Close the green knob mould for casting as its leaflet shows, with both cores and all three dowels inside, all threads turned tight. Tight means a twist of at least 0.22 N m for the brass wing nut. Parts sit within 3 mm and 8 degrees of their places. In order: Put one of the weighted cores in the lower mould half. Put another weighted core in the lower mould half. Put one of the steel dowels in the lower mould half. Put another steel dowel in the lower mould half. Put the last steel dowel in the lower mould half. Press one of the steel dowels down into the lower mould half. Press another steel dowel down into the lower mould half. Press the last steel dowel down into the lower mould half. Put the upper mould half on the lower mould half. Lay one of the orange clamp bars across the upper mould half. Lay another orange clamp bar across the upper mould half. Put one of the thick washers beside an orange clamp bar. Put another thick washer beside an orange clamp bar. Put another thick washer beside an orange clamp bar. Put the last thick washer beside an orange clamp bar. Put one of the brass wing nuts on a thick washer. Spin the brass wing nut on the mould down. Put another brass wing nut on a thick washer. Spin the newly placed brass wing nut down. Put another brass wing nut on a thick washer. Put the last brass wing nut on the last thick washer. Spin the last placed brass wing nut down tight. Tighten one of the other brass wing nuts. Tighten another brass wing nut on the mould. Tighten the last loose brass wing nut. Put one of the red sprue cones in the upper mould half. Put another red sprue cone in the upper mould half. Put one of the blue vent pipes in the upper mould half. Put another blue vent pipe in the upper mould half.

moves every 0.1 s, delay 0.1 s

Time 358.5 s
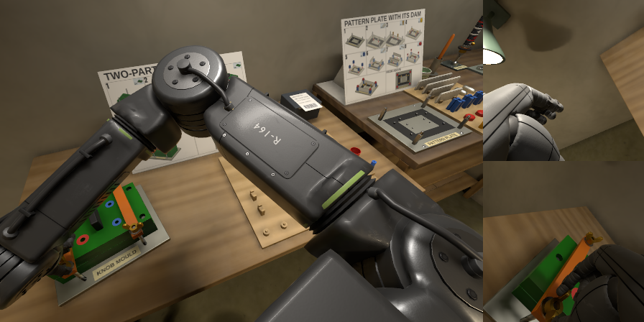C546 R417612290500600500437500577012t508522605i513557606m505536562r492534555l482533550e487542320 L368551261500600500561500421080t513510603i518411604m503410605r489410602l476412586e398517169 E462546

R502498500501538500500t516504499e475471457
R502498500501537500500t517504499e477474456
R503498500500535500500t518505499e480479458
R503498499500528500500t519505499e485487467
R503499499500518500500t520506499
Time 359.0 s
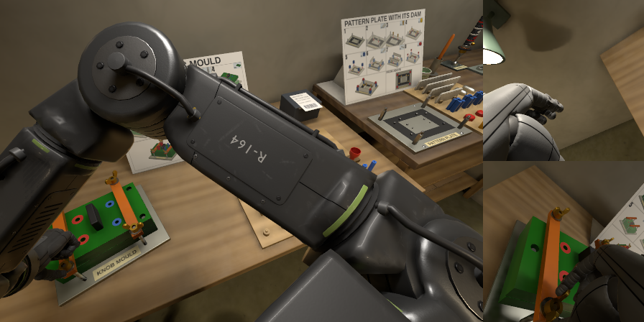C546 R417612290500600501477499597012t507521604i514556606m505536562r492534555l482533550e478532305 L368551261500600500561500421080t513510603i518411604m503410605r489410602l476412586e398517169 E462546

hold
Rt522507499i496496498
Rt523507498
Rt524508498
R503499500500499500500t526505498i495500499
R504499500500480499500t526498498i493506498e509506520
